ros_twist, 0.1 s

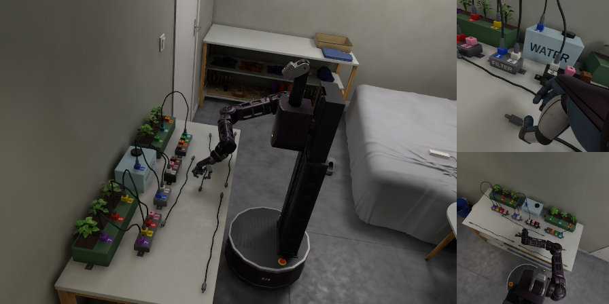R 429 266 49, 1 45 -89, 100 -3 0, 13, tips 14 21 90, 14 58 91, 5 36 62, -9 34 55, -18 33 50. Base. Camera 281 1501 1075, 3 -82 -57, -99 -11 12

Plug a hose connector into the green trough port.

twist: {linear: {x: -0.002, y: 0.008, z: -0.057}, angular: {x: 0.00, y: 0.00, z: 0.00}}
gripper: {position: 0.013}
thumb: {thumb_x: 0.000, thumb_y: 0.000, thumb_z: 0.000}
index: {index_x: 0.000, index_y: 0.000, index_z: 0.000}
middle: {middle_x: 0.000, middle_y: 0.000, middle_z: 0.000}
ring: {ring_x: 0.000, ring_y: 0.000, ring_z: 0.000}
little: {little_x: 0.000, little_y: 0.000, little_z: 0.000}
cmd_vel: {linear: {x: 0.000, y: 0.000}, angular: {z: 0.00}}
